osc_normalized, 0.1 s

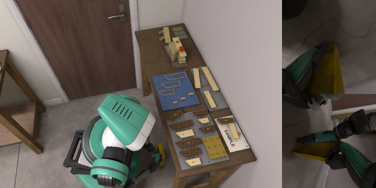R 404 151 201, 62 30 -72, -40 92 3, 0, tips 14 40 124, 23 52 124, 6 51 124, -10 43 56, -22 42 51. L 399 239 117, 86 23 -46, 41 25 88, 30, tips 55 -104 74, 26 -144 97, 5 -154 102, -18 -145 98, -40 -123 85. Base. Camera 422 -499 2033, -14 57 -81, 98 17 -4

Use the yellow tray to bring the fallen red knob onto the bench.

[0.000, 0.000, 0.000, 0.000, 0.000, 0.000, 1.00, 0.000, 0.000, 0.000, 0.000, 0.000, 0.000, 0.000, 0.000, 0.000, 0.000, 0.000, 0.000, 0.000, 0.000, 0.000, -0.019, -0.007, 0.010, 0.003, 0.009, 0.000, 0.38, 0.000, 0.000, 0.000, 0.000, 0.000, 0.000, 0.000, 0.000, 0.000, 0.000, 0.000, 0.000, 0.000, 0.000, 0.000, 0.000, 0.000, 0.000]
